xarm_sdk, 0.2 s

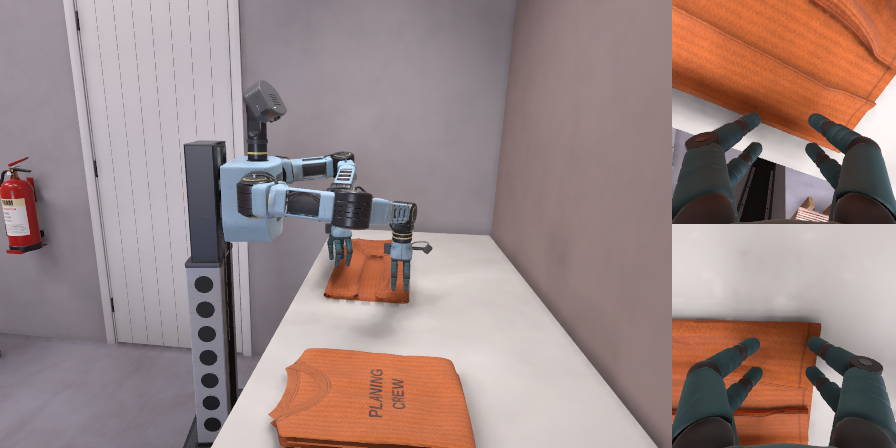R 493 -132 50, 0 0 -100, -19 -98 0, 49, tips 18 -33 131, 19 32 131, -19 33 131, -19 -33 131. L 314 -14 87, -1 1 -100, 22 -98 -1, 49, tips 18 33 131, 19 -32 131, -19 -33 131, -19 33 131. Base. Camera 213 -1352 544, 6 97 -24, 100 -6 1
right.set_servo_cartesian([492.9, -131.8, 50.0, 179.8, 0.1, -10.9])
right.set_gripper_position(372)
right.move_thumb(18.4, -32.6, 130.8)
right.move_index(18.6, 32.4, 130.9)
right.move_middle(-18.6, 32.5, 131.1)
right.move_ring(-18.6, -32.6, 130.8)
left.set_servo_cartesian([314.5, -14.0, 86.8, -179.5, 0.2, 12.4])
left.set_gripper_position(374)
left.move_thumb(18.4, 32.9, 131.0)
left.move_index(18.6, -32.5, 130.9)
left.move_middle(-18.6, -32.6, 131.0)
left.move_ring(-18.6, 32.7, 131.0)
base.move(0.0, 0.0, 0.0)

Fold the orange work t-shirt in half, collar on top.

right.set_servo_cartesian([492.2, -132.6, 48.3, 179.7, 0.1, -10.9])
right.set_gripper_position(374)
right.move_thumb(18.4, -32.9, 130.8)
right.move_index(18.6, 32.8, 131.0)
right.move_middle(-18.6, 32.9, 131.1)
right.move_ring(-18.6, -33.0, 130.9)
left.set_servo_cartesian([308.8, -44.9, 78.8, -180.0, 0.0, 3.2])
left.set_gripper_position(377)
left.move_thumb(18.4, 33.1, 131.0)
left.move_index(18.6, -32.0, 131.0)
left.move_middle(-18.6, -33.4, 131.0)
left.move_ring(-18.6, 32.9, 131.1)
base.move(0.1, 0.1, 0.0)
